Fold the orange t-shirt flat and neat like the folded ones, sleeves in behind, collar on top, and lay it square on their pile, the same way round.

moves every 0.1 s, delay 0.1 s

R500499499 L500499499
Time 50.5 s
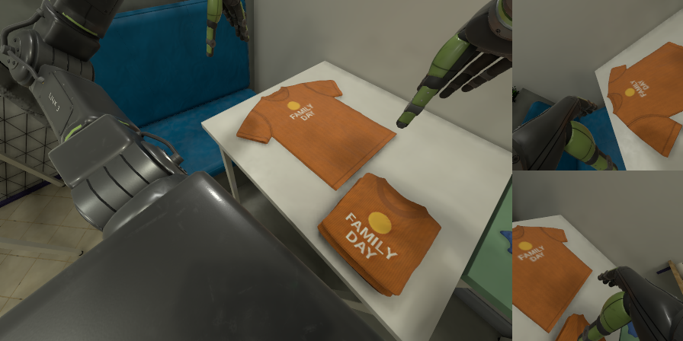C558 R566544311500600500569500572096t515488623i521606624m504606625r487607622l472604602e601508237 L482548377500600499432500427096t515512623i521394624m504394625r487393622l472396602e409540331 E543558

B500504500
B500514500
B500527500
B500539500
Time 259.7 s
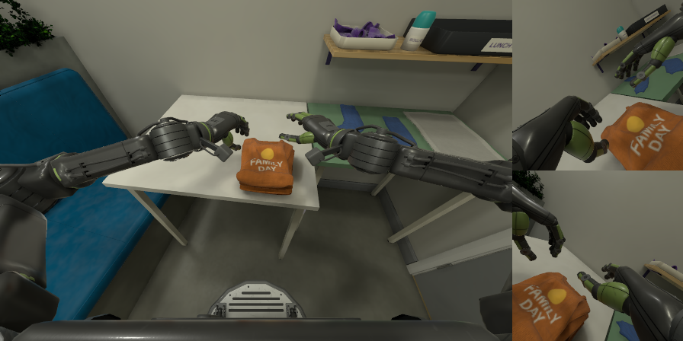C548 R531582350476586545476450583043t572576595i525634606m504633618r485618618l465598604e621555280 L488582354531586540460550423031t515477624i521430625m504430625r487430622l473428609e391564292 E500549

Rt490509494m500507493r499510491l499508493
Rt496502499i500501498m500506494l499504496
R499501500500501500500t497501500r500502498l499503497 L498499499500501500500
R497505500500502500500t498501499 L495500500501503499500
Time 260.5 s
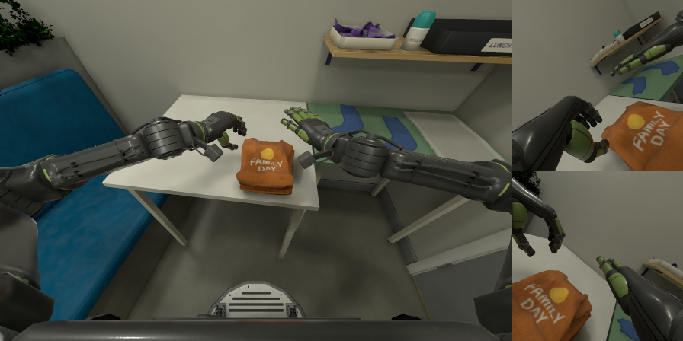C548 R530585351479586546478449584030t556604575i526643597m504653602r482645597l460623585e618557283 L485582355534586539455551427031t515477624i521430625m504430625r487430622l473428609e387563288 E500549

R492513503501505498500t499500500 L488501502501508500500
R492514503501505498500 L487501503501508499500
R493515503501505499500 L487501503501509499500
R492515502501505499500t500501500 L487501503501509499500
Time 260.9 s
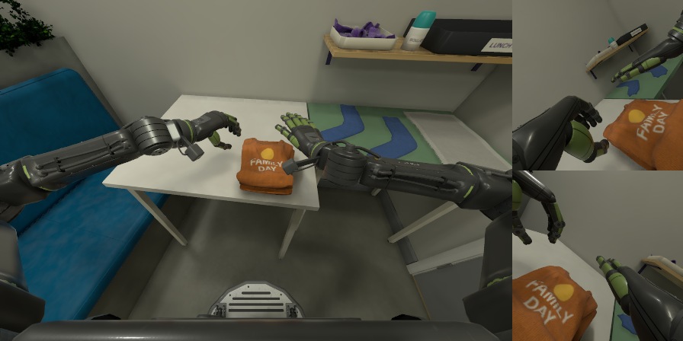C548 R527592353484586549483449584030t557603574i526643597m504653602r482645597l460623585e613562288 L480583356540585536447553433031t515477624i521430625m504430625r487430622l473428609e383560284 E500549

R492514502501506498500e484508514 L487501502500509499500
R493514503501506498500t500501500 L487501502501509499500
R493513503501505499500 L487500504502507499500
R493514502500504499500t500499500 L488500504501507499500e498505497
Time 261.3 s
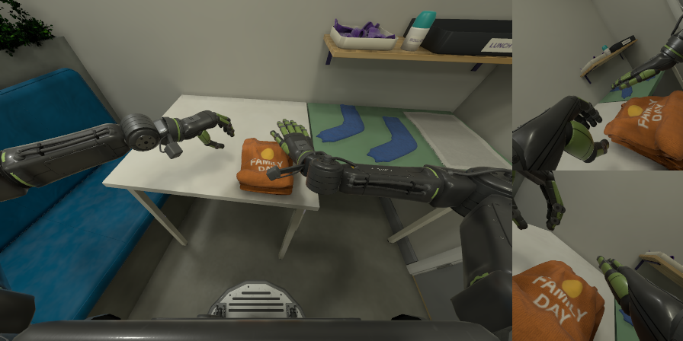C548 R524598354490585551489448585029t556604574i526643597m504653602r482645597l460623585e607566294 L475584358546583531440555442031t515477624i521430625m504430625r487430622l473428609e380554280 E500549

R493513502500504499500t499500500 L490500503501508499500e499513497
R494512503501504499500 L491499502501508499500e500516498
R495509502501504499500 L492499501501507499500
R496509501500504499500 L494500501501506500500
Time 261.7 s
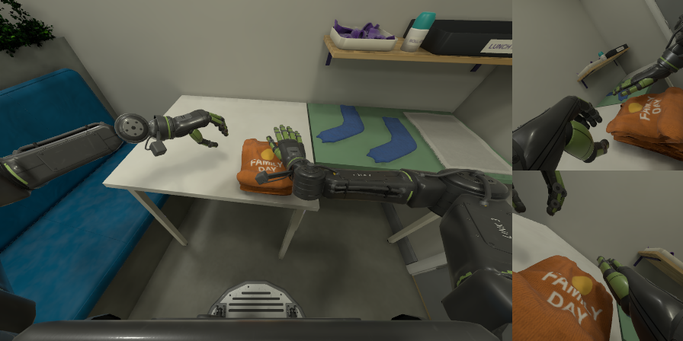C548 R521605356495585553494447585029t555604574i526643597m504653602r482645597l460623585e601571297 L469584360550582527435557449031t515477624i521430625m504430625r487430622l473428609e380558279 E500549

R497504500501502499500 L496499500501504500500
R499502500 L498499499
hold
hold
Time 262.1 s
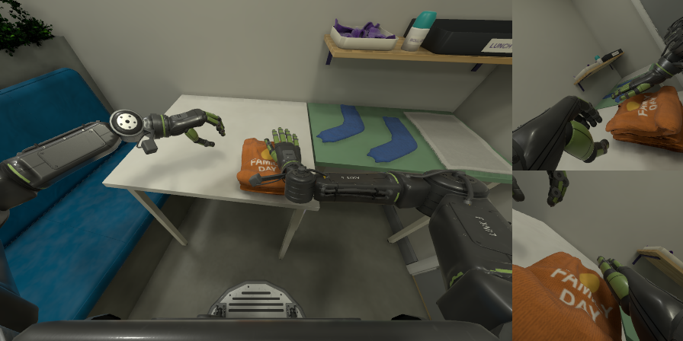C548 R520607356498585553496447584029t555604574i526643597m504653602r482645597l460623585e598573299 L467585360552582525432557454031t515477624i521430625m504430625r487430622l473428609e380561279 E500549

hold
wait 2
L503499500
hold
R501499499
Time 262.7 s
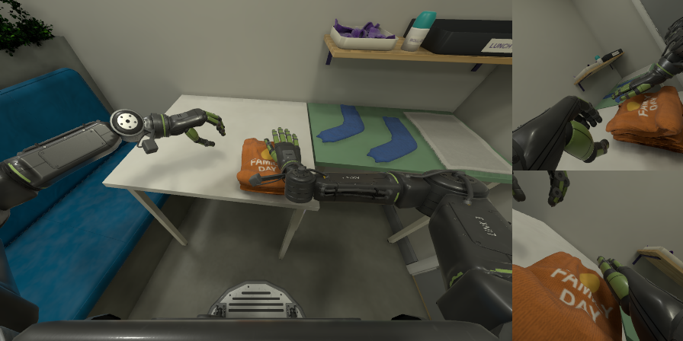C548 R519607356498585553496447585029t555604574i526643597m504653602r482645597l460623585e598574299 L468585360552582525432557454031t515477624i521430625m504430625r487430622l473428609e380561279 E500549

hold
hold
R501505499498500500500
R501512500496500500500
R500514500
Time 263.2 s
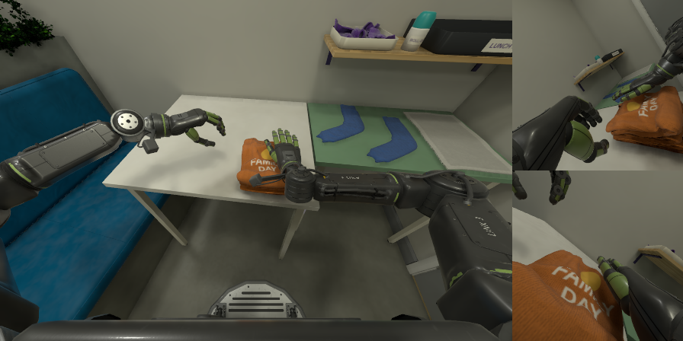C548 R520609356498586551496449586029t555604574i526643597m504653602r482645597l460623585e598574299 L468585360552582525432557454031t515477624i521430625m504430625r487430622l473428609e380561279 E500549

R500513499
R501512499
R501511499
R500508499e498501501
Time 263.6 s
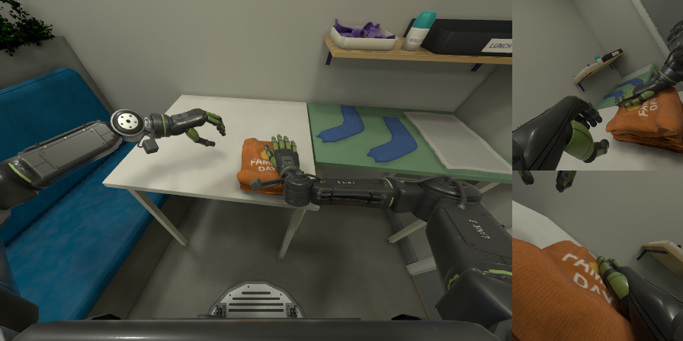C548 R520615356498587550496450586029t555604574i526643597m504653602r482645597l460623585e597577298 L468585360552582525432557454031t515477624i521430625m504430625r487430622l473428609e380561279 E500549

R500506499
R501504500
R501503499
hold
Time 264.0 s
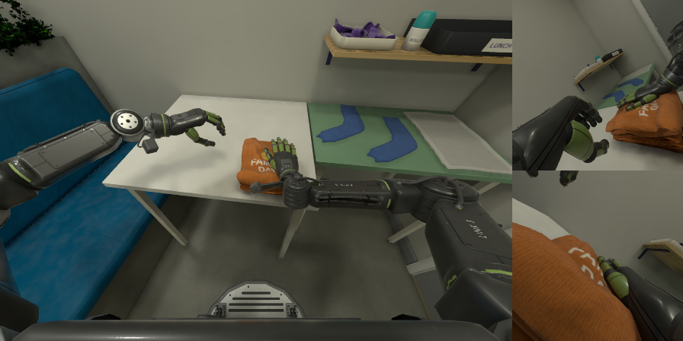C548 R520618356498586550496450586029t555604574i526643597m504653602r482645597l460623585e597578298 L468584360552582525432557454031t515477624i521430625m504430625r487430622l473428609e380561279 E500549

hold
hold
R500501500
R500502500
R501502499
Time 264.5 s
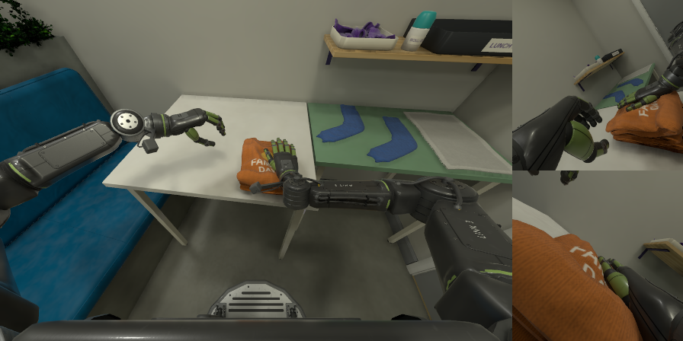C548 R519619357498586550496450586029t555604574i526643597m504653602r482645597l460623585e597578298 L468584360552582525432557454031t515477624i521430625m504430625r487430622l473428609e380561279 E500549

R501502499
hold
R501499499
R501496499
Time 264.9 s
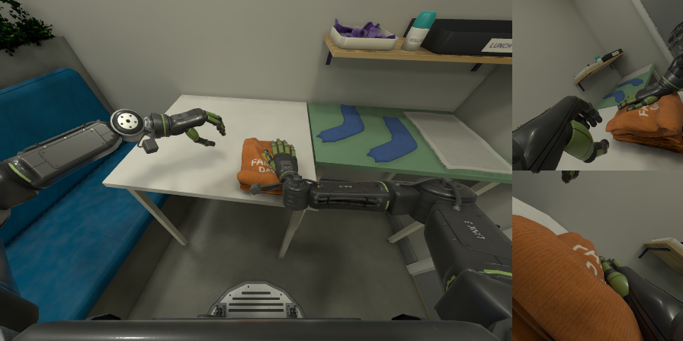C548 R519620356498586550496450586029t555604574i526643597m504653602r482645597l460623585e597578297 L468584360552582525432557454031t515477624i521430625m504430625r487430622l473428609e380561279 E500549

R501492499
R501487499
R500483499
R500481499
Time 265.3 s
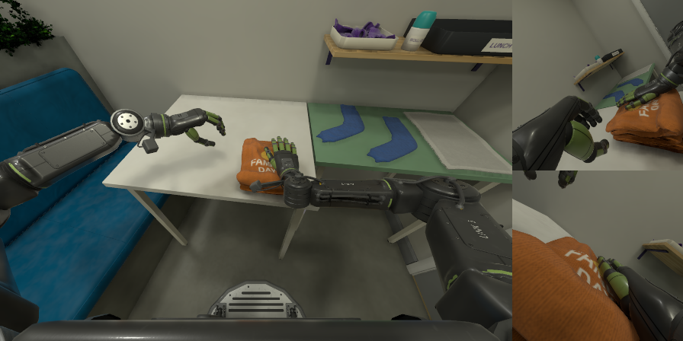C548 R520617356498587550496450586029t555604574i526643597m504653602r482645597l460623585e597577298 L468584360552582525432557454031t515477624i521430625m504430625r487430622l473428609e380561279 E500549

R500480499
R496483499e496490506
R491486500
R485491501
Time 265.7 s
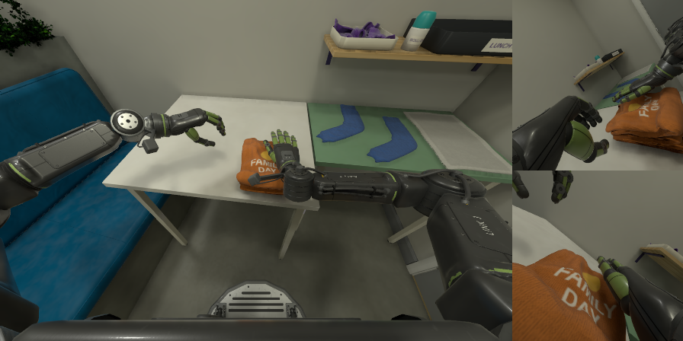C548 R518609356498586550496450586029t555604574i526643597m504653602r482645597l460623585e597574299 L468584360552582525432557454031t515477624i521430625m504430625r487430622l473428609e380561279 E500549

R479494502
R475496502
R474498501
R476500501e476502510
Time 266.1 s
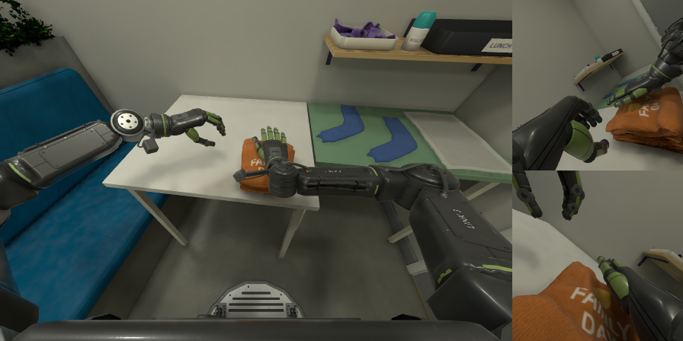C548 R509607358498586550496450586029t555604574i526643597m504653602r482645597l460623585e589574304 L468585360552582525432557454031t515477624i521430625m504430625r487430622l473428609e380561279 E500549

R480501501e479501508
R486500501e485501505
R492500500e490501503
R497500499
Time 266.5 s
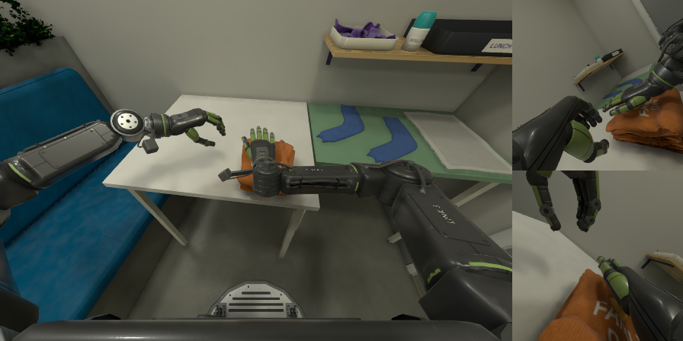C548 R501607358498586550496450586029t555604574i526643597m504653602r482645597l460623585e580575307 L468585360552582525432557454031t515477624i521430625m504430625r487430622l473428609e380561279 E500549

hold
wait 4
R502499500
hold
hold
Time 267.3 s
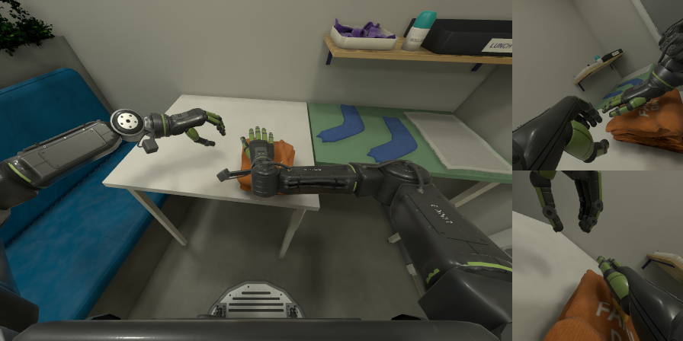C548 R500607358498586550496450586029t555604574i526643597m504653602r482645597l460623585e579575307 L468584360552582525432557454031t515477624i521430625m504430625r487430622l473428609e380561279 E500549

hold
R500504497
R500510495
R501514495
